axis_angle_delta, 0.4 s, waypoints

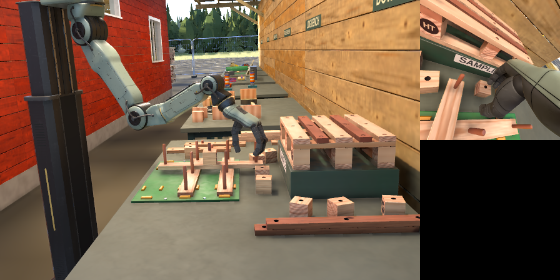R 733 -127 113, -1 0 -100, 97 -23 -1, 61, tips 20 16 149, 27 96 150, 5 96 150, -17 97 146. Base. Camera 946 -1457 459, -25 94 -22, 97 25 -5

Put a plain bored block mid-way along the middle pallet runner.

position: 4.4 -1.5 -2.4; rotation: 0.01 -0.01 1.00 18.6; gripper: 6.1; thumb: 0.0 0.0 0.0; index: 0.0 -0.1 0.0; middle: 0.0 0.0 0.0; ring: 0.0 0.0 0.0
base: 0.0 0.0 0.0
